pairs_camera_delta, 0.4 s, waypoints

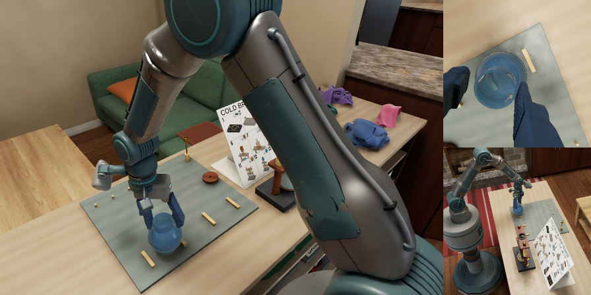R -183 196 761, 0 83 56, -100 -1 2, 66. Base. Camera 713, 0 -83 -56

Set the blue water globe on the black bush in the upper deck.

position x=+2 y=+1 z=+1 rotation rx=+0.1 ry=+0.0 rz=+0.1 grip=-21 | base forward=+0 left=+0 turn_left=+0.0
